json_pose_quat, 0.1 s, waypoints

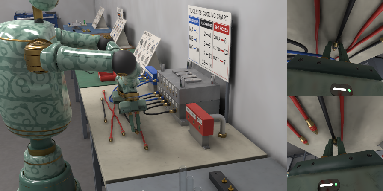R 409 -215 40, 0 -44 -90, 100 0 1, 14. L 410 81 16, 0 42 -91, -100 0 0, 23. Base. Camera 129 -1578 656, 22 92 -32, 97 -24 -4
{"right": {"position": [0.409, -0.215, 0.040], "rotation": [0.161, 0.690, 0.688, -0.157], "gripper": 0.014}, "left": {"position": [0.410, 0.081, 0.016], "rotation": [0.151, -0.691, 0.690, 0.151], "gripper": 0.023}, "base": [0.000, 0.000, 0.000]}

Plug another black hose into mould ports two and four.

{"right": {"position": [0.409, -0.214, 0.040], "rotation": [0.161, 0.691, 0.688, -0.155], "gripper": 0.000}, "left": {"position": [0.410, 0.081, 0.017], "rotation": [0.151, -0.687, 0.695, 0.152], "gripper": 0.000}, "base": [0.000, -0.001, 0.000]}
